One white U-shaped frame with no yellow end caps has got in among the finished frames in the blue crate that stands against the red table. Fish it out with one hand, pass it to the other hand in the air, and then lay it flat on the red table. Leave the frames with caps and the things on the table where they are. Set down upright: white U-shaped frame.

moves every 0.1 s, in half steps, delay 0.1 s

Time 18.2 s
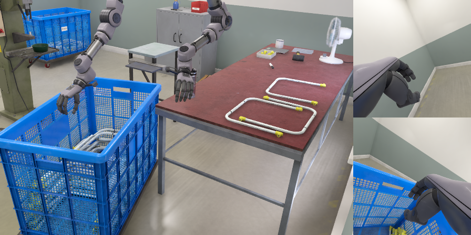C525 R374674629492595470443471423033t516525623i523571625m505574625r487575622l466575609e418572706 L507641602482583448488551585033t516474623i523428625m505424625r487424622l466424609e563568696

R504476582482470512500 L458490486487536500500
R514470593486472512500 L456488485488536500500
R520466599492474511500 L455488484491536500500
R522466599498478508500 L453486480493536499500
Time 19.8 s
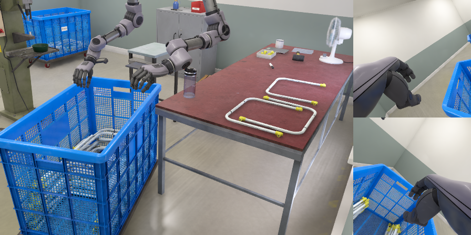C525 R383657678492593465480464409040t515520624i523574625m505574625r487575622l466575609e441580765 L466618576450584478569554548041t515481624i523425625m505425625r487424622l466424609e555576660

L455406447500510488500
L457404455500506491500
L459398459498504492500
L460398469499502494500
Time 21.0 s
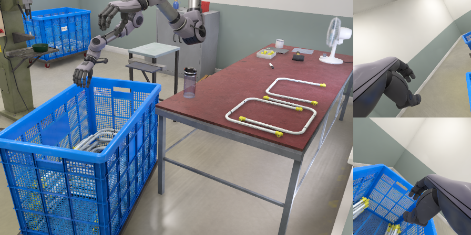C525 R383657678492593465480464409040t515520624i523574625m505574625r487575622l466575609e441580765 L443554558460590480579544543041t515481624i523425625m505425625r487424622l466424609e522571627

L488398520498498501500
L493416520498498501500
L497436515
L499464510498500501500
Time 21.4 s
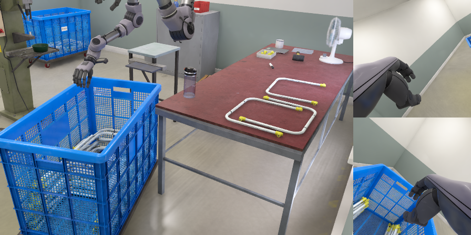C525 R383657678492593465480464409040t515520624i523574625m505574625r487575622l466575609e441580765 L440533562459589478578546543041t515481624i523425625m505425625r487424622l466424609e509566621

hold
hold
hold
hold
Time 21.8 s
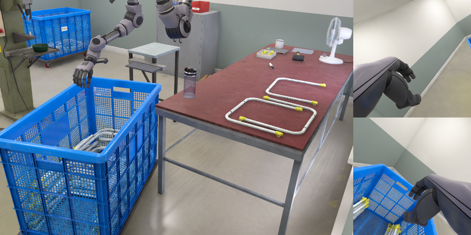C525 R383657678492593465480464409040t515520624i523574625m505574625r487575622l466575609e441580765 L440528564459588477577547543041t515481624i523425625m505425625r487424622l466424609e506564619

R500502500 L500502500
R500508500e500508500 L500508500e500508500
R500516500e500518500 L500516500e500516500
R500524500e501526502 L500524500e499524498
R500530500e501530502 L500528500e499530498
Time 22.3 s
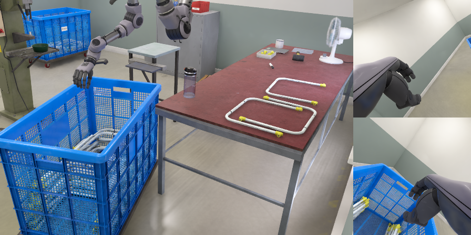C525 R383659678492593465480464409040t515520624i523574625m505574625r487575622l466575609e440582765 L440530564459588477577547543041t515481624i523425625m505425625r487424622l466424609e507566619

R500536500e500536500 L500536500e500536500
R500540500e500540500 L500542500e501542502
R500548500e499544498 L500550500e502546504
R500554500e495546496 L500554500e504550507
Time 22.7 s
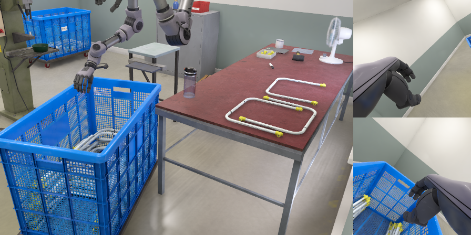C525 R383666678492593465480464409040t515520624i523574625m505574625r487575622l466575609e440589765 L440538564459588477577547543041t515481624i523425625m505425625r487424622l466424609e507573620

R500550500e498544496 L500550500e503546505
R500546500e499544498 L500546500e501544502
R500542500e501542502 L500540500e499542498
R500542500e501542502 L500540500e499542498
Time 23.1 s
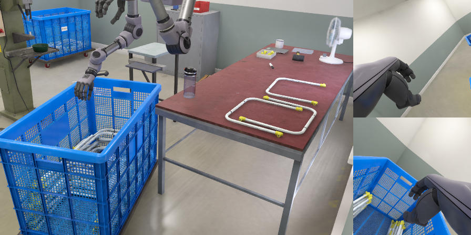C525 R383677678492593465480464409040t515520624i523574625m505574625r487575622l466575609e440598764 L440548564459588477577547543041t515481624i523425625m505425625r487424622l466424609e507583620

R500542500e500544500 L500542500e500544500
R500542500e500542500 L500544500e500544500
R500542500e500542500 L500542500e500542500
R500544500e500542500 L500544500e500544500
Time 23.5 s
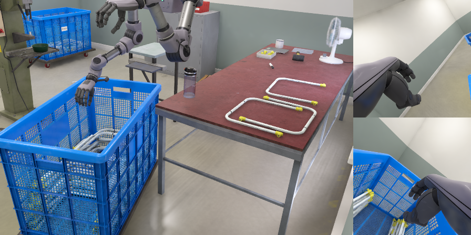C525 R383686678492593465480464409040t515520624i523574625m505574625r487575622l466575609e440607764 L440557564459588477577547543041t515481624i523425625m505425625r487424622l466424609e507592620

R500542500e500544500 L500542500e500542500
R500544500e500542500 L500544500e500544500
R500544500e500544500 L500542500e500544500
R500540500e501542502 L500540500e499542498
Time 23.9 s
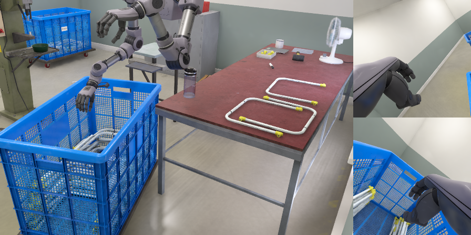C525 R383695678492593465480464409040t515520624i523574625m505574625r487575622l466575609e440616764 L440566564459588477577547543041t515481624i523425625m505425625r487424622l466424609e507601620

R500540500e501542502 L500540500e499542498
R500546500e500544500 L500546500e501544502
R500544500e500544500 L500544500e500544500
R500540500e501542502 L500540500e499542498
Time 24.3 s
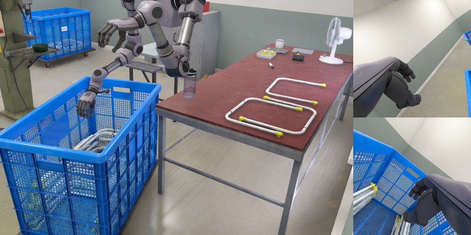C525 R383704678492593465480464409040t515520624i523574625m505574625r487575622l466575609e440625764 L440575564459588477577547543041t515481624i523425625m505425625r487424622l466424609e507610620

R500544500e500544500 L500544500e500544500
R500544500e500542500 L500544500e500544500
R500546500e499544498 L500548500e501546502
R500542500e500542500 L500542500e500542500
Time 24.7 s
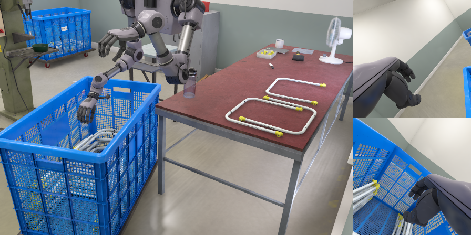C525 R383713678492593465480464409040t515520624i523574625m505574625r487575622l466575609e440634764 L440584564459588477577547543041t515481624i523425625m505425625r487424622l466424609e507619620

R500542500e501542502 L500540500e500542500
R500540500e500542500 L500540500e500542500
R500542500e501542502 L500542500e500542500
R500542500e500542500 L500542500e500542500
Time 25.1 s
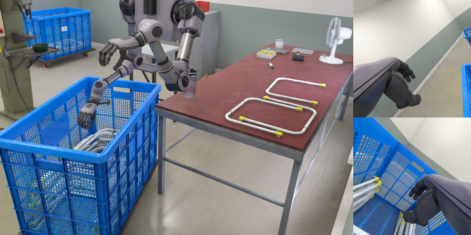C525 R383722678492593465480464409040t515520624i523574625m505574625r487575622l466575609e440643764 L440593564459588477577547543041t515481624i523425625m505425625r487424622l466424609e507628620

R500542500e500542500 L500542500e500542500
R500542500e500542500 L500542500e500542500
R500540500e501542502 L500540500e500542500
R500542500e500542500 L500542500e500542500
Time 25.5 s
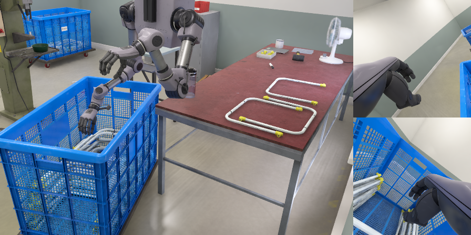C525 R383730678492593465480464409040t515520624i523574625m505574625r487575622l466575609e440652764 L440602564459588477577547543041t515481624i523425625m505425625r487424622l466424609e507637620

R500542500e500542500 L500542500e500542500
R500542500e500542500 L500542500e500542500
R500540500e501542502 L500542500e500542500
R500542500e501542502 L500540500e500542500
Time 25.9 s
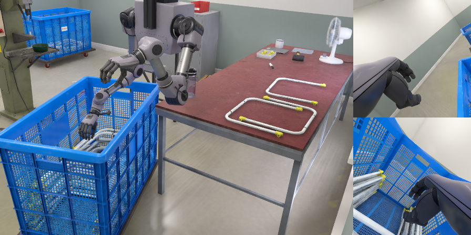C525 R383739678492593465480464409040t515520624i523574625m505574625r487575622l466575609e440660764 L440611564459588477577547543041t515481624i523425625m505425625r487424622l466424609e507646620

R500540500e501542502 L500540500e499542498
R500538500e504542503 L500538500e496540497
R500532500e505542504 L500532500e494538494
R500524500e504532503 L500522500e495528496
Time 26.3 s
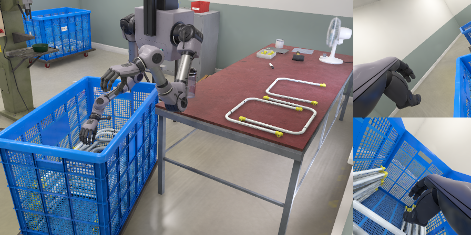C525 R383747678492593465480464409040t515520624i523574625m505574625r487575622l466575609e440669764 L440619564459588477577547543041t515481624i523425625m505425625r487424622l466424609e507654620

R500516500e501520502 L500516500e499518498
R500510500e500508500 L500510500e501510502
hold
hold
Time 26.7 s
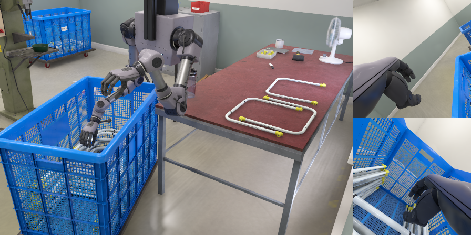C525 R383751678492593465480464409040t515520624i523574625m505574625r487575622l466575609e441674765 L440622564459588477577547543041t515481624i523425625m505425625r487424622l466424609e506659619

hold
R501514502
R502532504
R502552508
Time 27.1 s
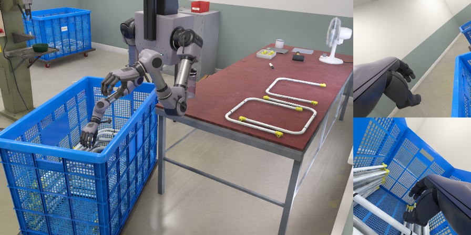C525 R383753678492593465480464409040t515520624i523574625m505574625r487575622l466575609e440674765 L440623564459588477577547543041t515481624i523425625m505425625r487424622l466424609e506659619

R503568510
R504570507
R503562501
R499554494
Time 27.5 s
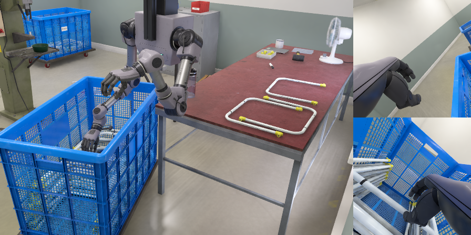C525 R384766680492593465480464409040t515520624i523574625m505574625r487575622l466575609e435675760 L440623564459588477577547543041t515481624i523425625m505425625r487424622l466424609e506659619

R497548490
R496538489
R497530490
R500518496
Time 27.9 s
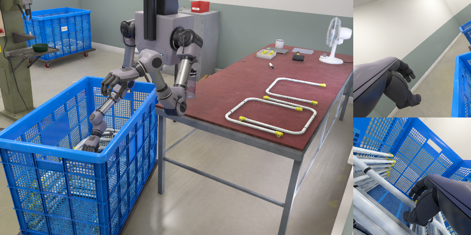C525 R383776678492593465480464409040t515520624i523574625m505574625r487575622l466575609e427676752 L440623564459588477577547543041t515481624i523425625m505425625r487424622l466424609e506659619

hold
hold
Ri500498500m500499500r500498500l500498500
Rt500504500i500495500m500495500r500495500l501495500
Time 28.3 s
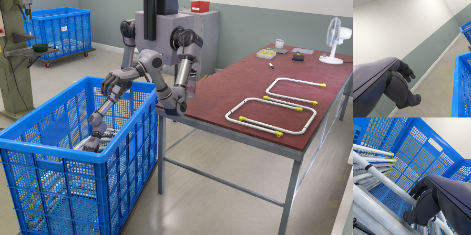C525 R383777677492593465480464409040t515520624i523574625m505574625r487575622l466575609e425676749 L440623564459588477577547543041t515481624i523425625m505425625r487424622l466424609e506659619

R499500498r500495500l501495500
Ri500495500m500495500r500495500l501495500
Rt500503500i500495500m500495500r500495500l501495500
Rt500503500i500495500m500495500r500495500l501495500
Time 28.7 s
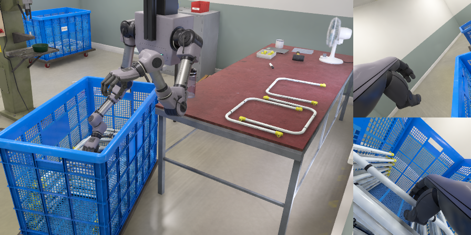C525 R383777677492593465480464409030t515523624i522568625m505569625r487569622l467569609e425676749 L440623564459588477577547543041t515481624i523425625m505425625r487424622l466424609e506659619

Ri500495500m500495500r500495500l501495500
Rt500503500i500495500m500495500r500495500l501495500
Rt500503500i500495500m500495500r500495500l501495500
Rt500503500i499495500m500495500r500494500l501495500
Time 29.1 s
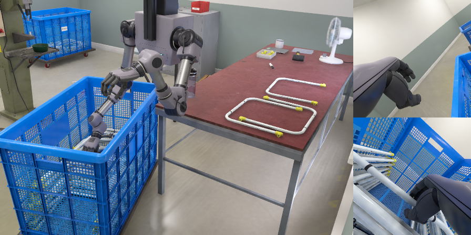C525 R383777677492593465480464409021t515526624i522562625m505562625r488562622l469562609e425676749 L440623564459588477577547543041t515481624i523425625m505425625r487424622l466424609e506659619

Rt500504500i499495500m500495500r500494500l501495500
Rt499504500i499494500m500495500r501494500l501495500
Rt499504500i499494500m500495500r501494500l501495500
Rt500504501i499494500m500495500r500495500l500500499
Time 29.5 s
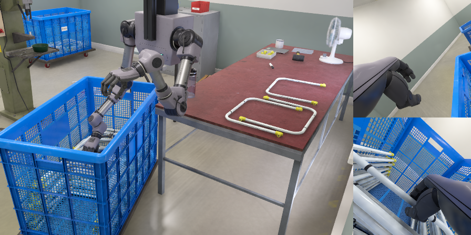C525 R383777677492593465480464409010t515531624i521555626m505556625r489555622l470557610e425676749 L440623564459588477577547543041t515481624i523425625m505425625r487424622l466424609e506659619

Rt500504500m500495500l500501500
Rt500505500
Rt500502500i500496499m500499500r500499500
Rt502516495i499488496m500497498r500496500l500498500
